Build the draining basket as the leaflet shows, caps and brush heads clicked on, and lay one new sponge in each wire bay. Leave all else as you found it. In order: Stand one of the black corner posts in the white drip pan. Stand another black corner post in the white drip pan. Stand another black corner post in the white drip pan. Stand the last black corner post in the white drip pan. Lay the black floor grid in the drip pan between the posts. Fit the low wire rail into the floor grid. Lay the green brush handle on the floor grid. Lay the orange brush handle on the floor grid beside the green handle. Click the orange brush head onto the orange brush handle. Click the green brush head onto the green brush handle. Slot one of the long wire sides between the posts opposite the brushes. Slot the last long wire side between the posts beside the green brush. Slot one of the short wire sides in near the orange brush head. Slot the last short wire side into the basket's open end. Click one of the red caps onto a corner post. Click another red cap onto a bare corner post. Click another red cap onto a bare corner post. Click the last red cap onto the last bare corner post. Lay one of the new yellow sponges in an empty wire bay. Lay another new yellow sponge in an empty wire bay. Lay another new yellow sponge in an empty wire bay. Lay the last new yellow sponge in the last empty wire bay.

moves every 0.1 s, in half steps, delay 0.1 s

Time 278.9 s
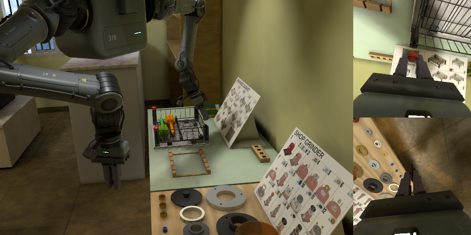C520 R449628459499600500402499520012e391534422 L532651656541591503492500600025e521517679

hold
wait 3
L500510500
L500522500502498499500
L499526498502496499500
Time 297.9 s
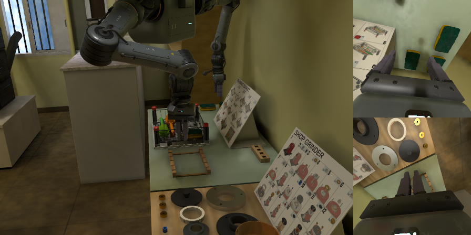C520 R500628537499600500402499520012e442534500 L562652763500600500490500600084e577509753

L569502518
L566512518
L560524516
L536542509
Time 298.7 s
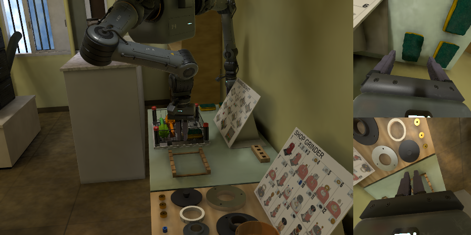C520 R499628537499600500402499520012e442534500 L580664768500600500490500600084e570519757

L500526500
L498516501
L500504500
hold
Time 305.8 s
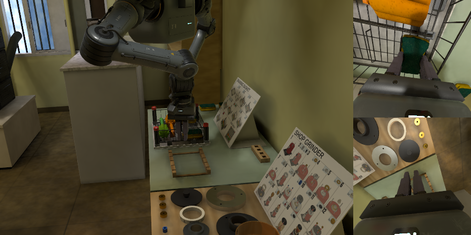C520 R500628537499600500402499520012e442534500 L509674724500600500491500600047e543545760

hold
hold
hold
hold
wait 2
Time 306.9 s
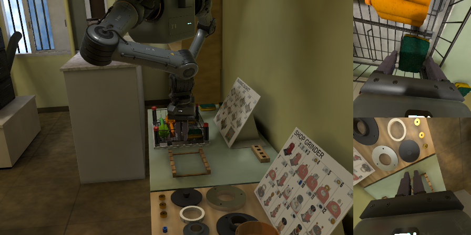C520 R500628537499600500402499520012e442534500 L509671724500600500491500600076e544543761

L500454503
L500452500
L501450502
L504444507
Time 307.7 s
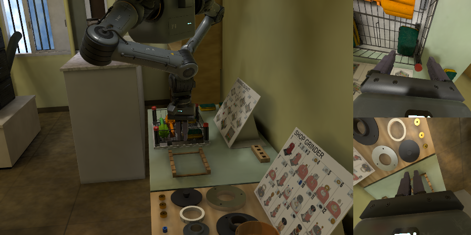C520 R500628537499600500402499520012e442534500 L513652732500600500491500600084e555528762

L548500593
L547500591
L547500591
L547500591
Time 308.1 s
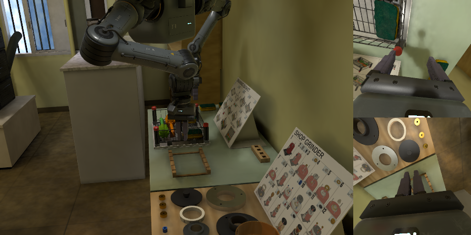C520 R500628537499600500402499520012e442534500 L523652753500600500491500600084e564520760

L547500591
L548500593502498499500
L547500591
L547500591
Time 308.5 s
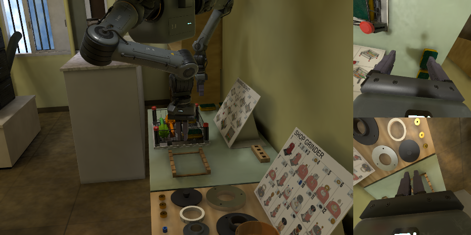C520 R500628537499600500402499520012e442534500 L534652773500600500490500600084e567516759

L548504590
L543516584
L537530570
L520544540
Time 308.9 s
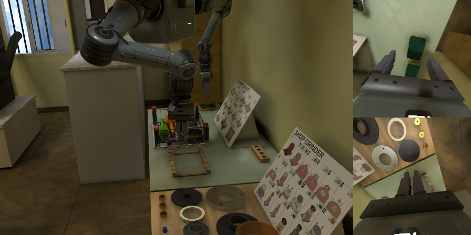C520 R500628537499600500402499520012e442534500 L544654792500600500490500600084e565518759

L507552512
L499546498
L499534498
L500526500
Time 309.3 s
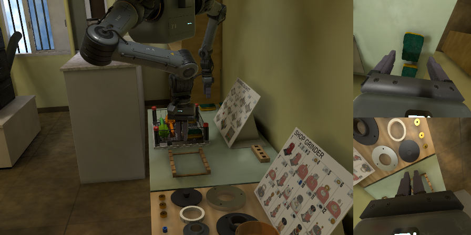C520 R500628537499600500402499520012e442534500 L545664796500600500490500600084e558527761

L500524500
hold
L500504500
hold
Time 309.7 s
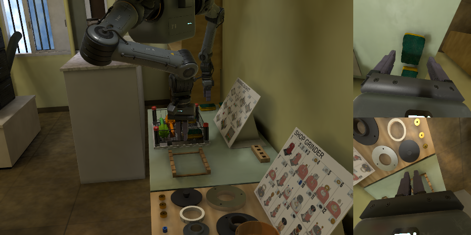C520 R500628537499600500402499520012e442534500 L545668796500600500490500600084e555531761

hold
hold
L503516500
L504534502500498500500
L503544500
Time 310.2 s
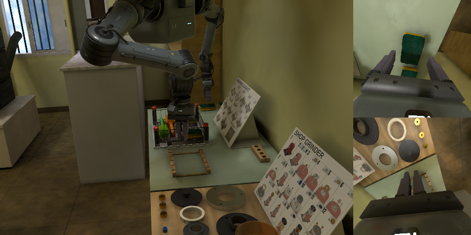C520 R500628537499600500402499520012e442534500 L546670796500600500490500600084e555532761

L502544499
L502538499
L500528500
L498514501500500500500
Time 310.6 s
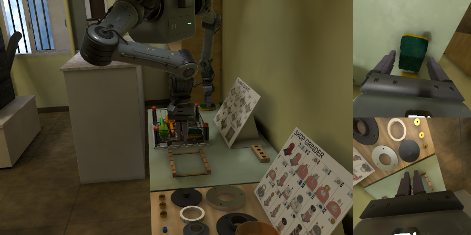C520 R500628537499600500402499520012e442534500 L546679796500600500489500599084e549541760

hold
hold
L501498502500500500462
L500500500
hold
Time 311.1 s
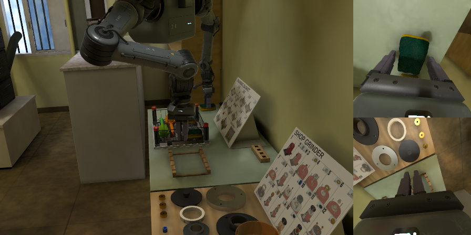C520 R500628537499600500402499520012e442534500 L546681796500600500489500599084e548543760

hold
hold
hold
hold
hold
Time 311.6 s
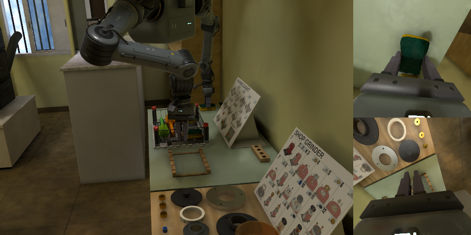C520 R500628537499600500402499520012e442534500 L546681796500600500489500599049e548543760

hold
hold
L500484500
L500464500
L501444502
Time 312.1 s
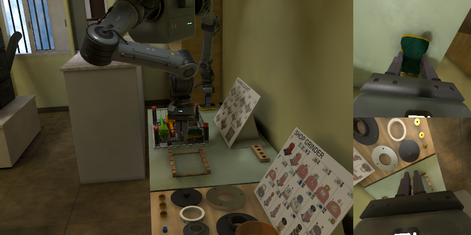C520 R499628537499600500402499520012e442534500 L546679796500600500489500599047e549542760

L501428502
L500412500
L499402496
L496402483
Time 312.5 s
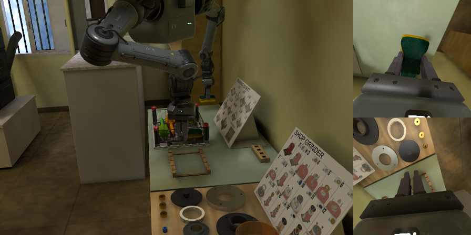C520 R500628537499600500402499520012e442534500 L546664796500600500489500599047e558527761

L489410465
L479436437
Re500502500 L471464415e532462482
L468486402
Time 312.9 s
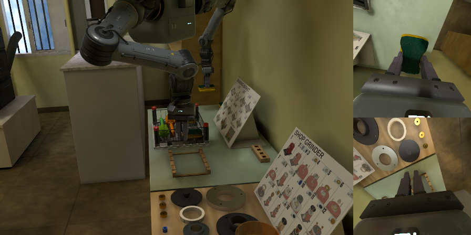C520 R500628538500600500402500520012e442534500 L544645788500600501489499599047e572512756

L469496399
L467500400498502501500
L470502400
L470502400
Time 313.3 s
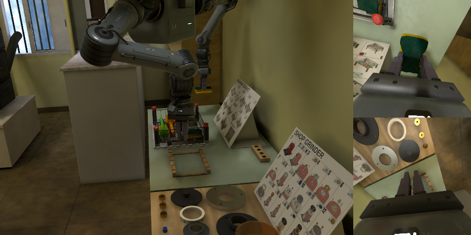C520 R500628537499600500402499520012e442535500 L537643766500600500490500599047e574509755

L469500399
L467500400
L467502400
L469500399
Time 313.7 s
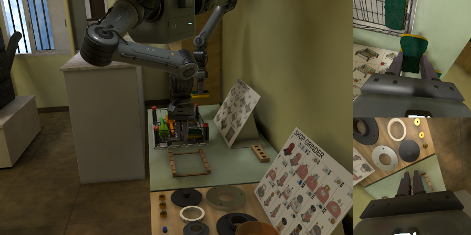C520 R500628537499600500402499520012e442535500 L530643744500600500490500600047e572511756

L470500400
L470500400500502500500
L467500400
L467500400
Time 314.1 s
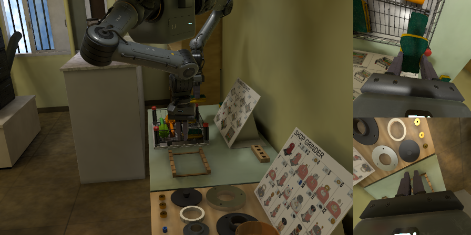C520 R500628537499600500402499520012e442535500 L523643721500600500491500600047e566520759

L470502400
L470502400
L470506403e401592496
L473534424e409586487
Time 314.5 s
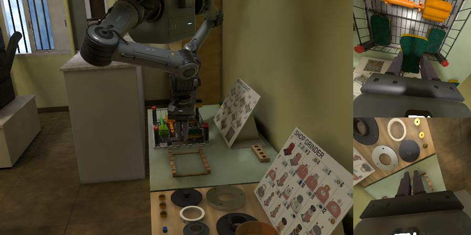C520 R500628537499600500402499520012e442535500 L516643699500600500491500600047e552537761

L482562450
L496566473
L499556493
L500542503
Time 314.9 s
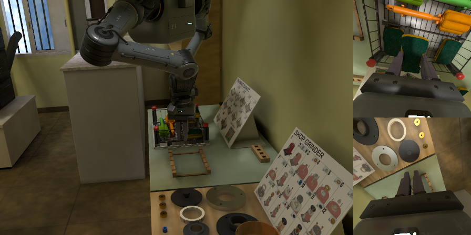C520 R500628537499600500402499520012e442535500 L512654686500600500491500600047e537553757

L500530503
L500524500
L500522500
L500512500
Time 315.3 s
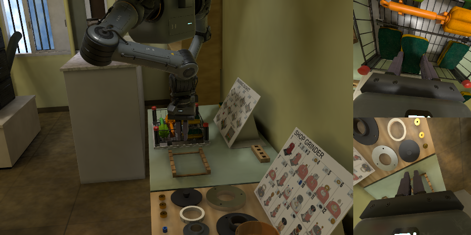C520 R500628537499600500402499520012e442534500 L512662686500600500491500600047e535556756

L500504500
hold
hold
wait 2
L500512500
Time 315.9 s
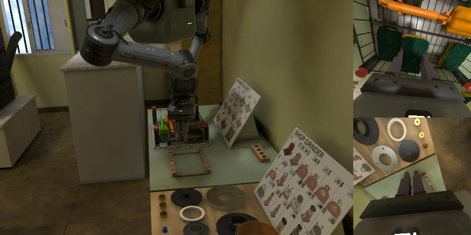C520 R500628537499600500402499520012e442534500 L512663686500600500491500600047e535556755

L500526500500502500500
L500532500
L500528500
L500524500
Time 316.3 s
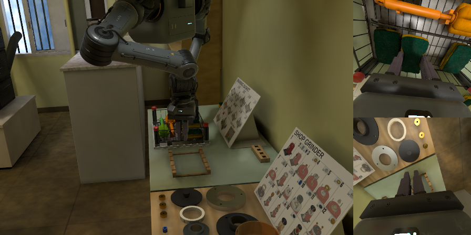C520 R500628537499600500402499520012e442534500 L512668686500600500492500600047e533558754

L500520500
L500510500
hold
L500500500
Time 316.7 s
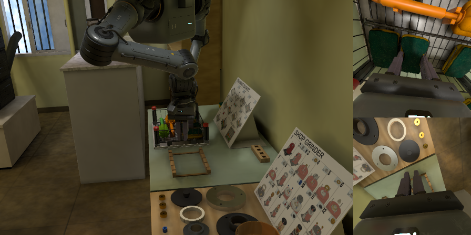C520 R500628537499600500402499520012e442534500 L512672686500600500492500600047e532560753

hold
hold
hold
L500500500500500500529
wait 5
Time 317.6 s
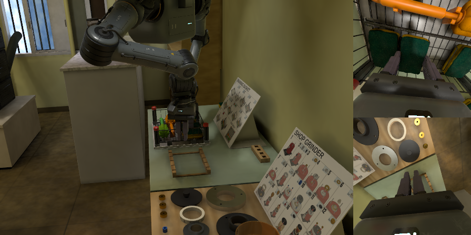C520 R500628537499600500402499520012e442534500 L512672686500600500492500600067e532560753

hold
hold
L500492500
L500476500
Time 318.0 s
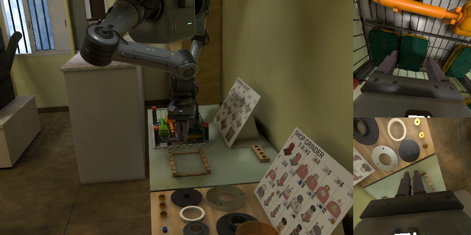C520 R500628537499600500402499520012e442534500 L512672686500600500492500600076e532560753

L500462503500500500508
L500456503
L500452500
L500450497
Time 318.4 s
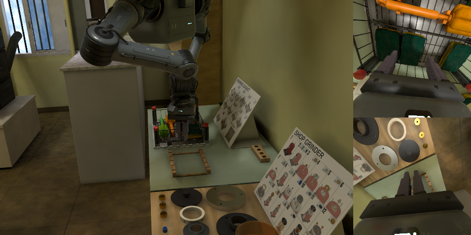C520 R500628537499600500402499520012e442534500 L512663687500600500492500600076e534557755

L505446506
L511442520e534462516
L526454544e558440520
L543480571e578420519
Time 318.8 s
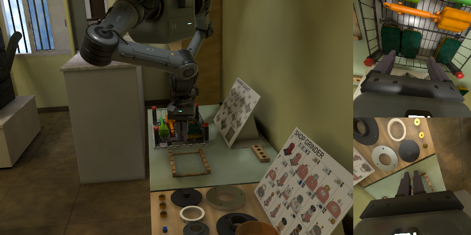C520 R499628537499600500402499520012e442534500 L514651689500600500492500600084e539550758

L553496589
L555500592
L552500592
L554500593
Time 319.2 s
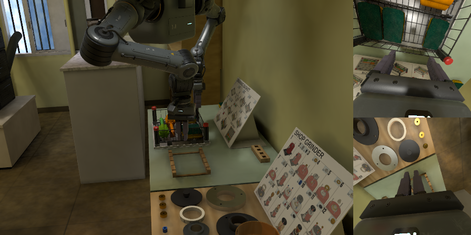C520 R500628537499600500402500520012e442535500 L525650709500600500492500600084e557532761

L554500593
L555500592
L552500592
L552500592
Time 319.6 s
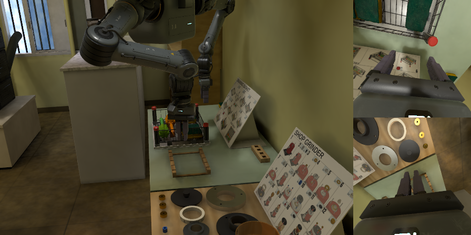C520 R500628537499600500402499520012e442535500 L537650730500600500492500600084e570517757

L555500592
L555500592
L554500593
L552500592502502499500
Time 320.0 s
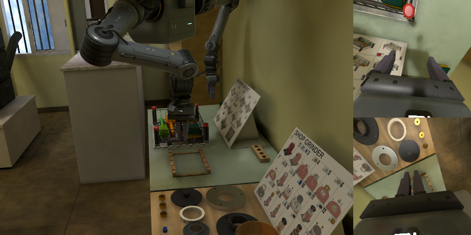C520 R500628537500600500402500520012e442535500 L549650750500600500492500600084e576509754

L555500592
L554500590
L555500592
L554500593
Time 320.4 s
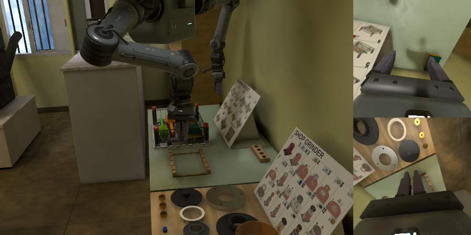C520 R500628537499600500402499520012e442535500 L561650771500600500493500600084e576508753

L552500592
L552500592
L550510586
L546528578
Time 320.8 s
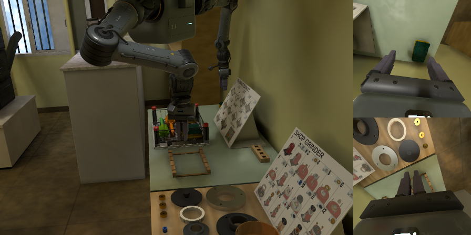C520 R500628537499600500402499520012e442535500 L573650792500600500493500600084e573511755

L533546556
L513558525
L503556503
L500544497
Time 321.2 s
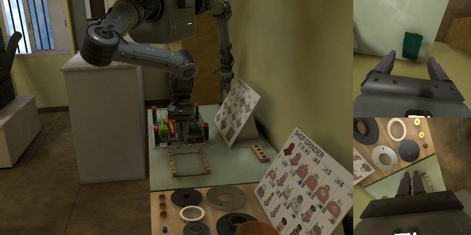C520 R500628537499600500402499520012e442535500 L579660801500600500493500600084e564525759

L501534502
L501528502
L499522498
hold
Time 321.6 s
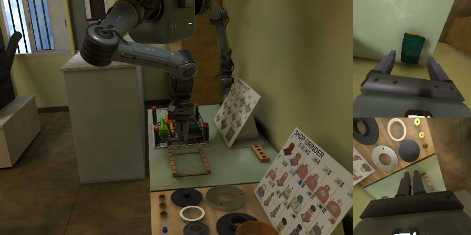C520 R500628537499600500402499520012e442535500 L579668801500600500493500600084e560535759

hold
hold
hold
hold
L503516500
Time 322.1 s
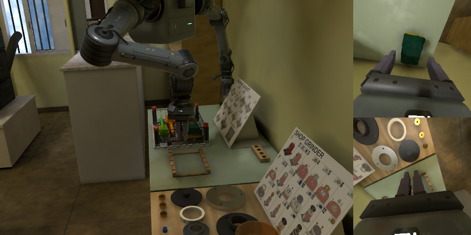C520 R500628537499600500402499520012e442535500 L579668801500600500493500600084e560535759

L507534502
L504544499498502501500
L502546499
L502538499
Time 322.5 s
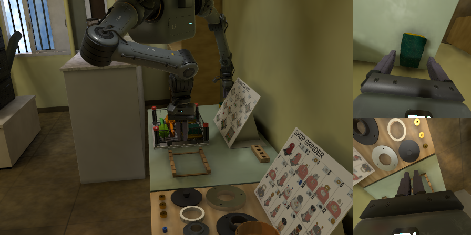C520 R500628537499600500402499520012e442535500 L579674801500600500493500600084e557544756

L499528498
L501514502
hold
hold
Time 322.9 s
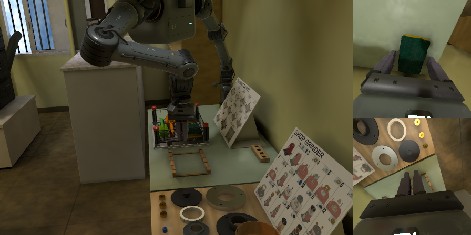C520 R500628537499600500402499520012e442535500 L580681801500600500494500600084e556555751

L500500500500500500462
hold
hold
hold
hold
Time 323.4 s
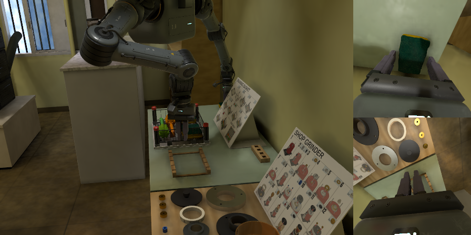C520 R500628537499600500402499520012e442535500 L580681801500600500494500600075e556555751

hold
hold
hold
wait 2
L500484500
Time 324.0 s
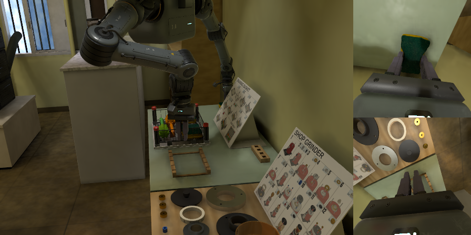C520 R500628537499600500402499520012e442535500 L580681801500600500494500600047e556554751

L500462500
L501440504
L503424503
L501410502500500500500
